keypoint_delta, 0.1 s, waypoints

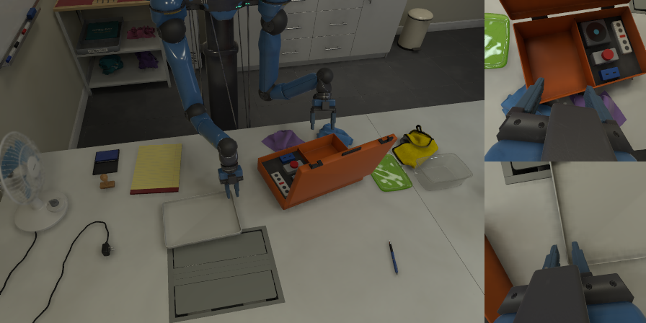R -45 1137 855, 7 95 -30, -97 0 -23, 27. L 360 1021 1145, 0 81 -59, -100 0 1, 80. Base. Camera 1182, 0 74 67, 100 0 0

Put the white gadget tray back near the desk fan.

R500504500505501501496500499 L500500500500500500500500500 B500500500
